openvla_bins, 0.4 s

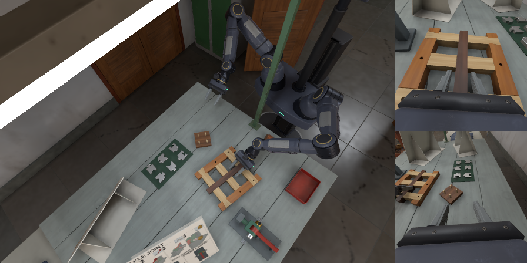R 81 -188 1295, -45 85 25, -79 -52 34, 60. L 212 230 1231, -57 72 39, -59 -69 41, 46. Base. Camera 1251, -8 -45 -89

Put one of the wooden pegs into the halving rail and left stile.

128 128 128 128 128 128 139 122 81 112 130 138 149 55 128 128 128
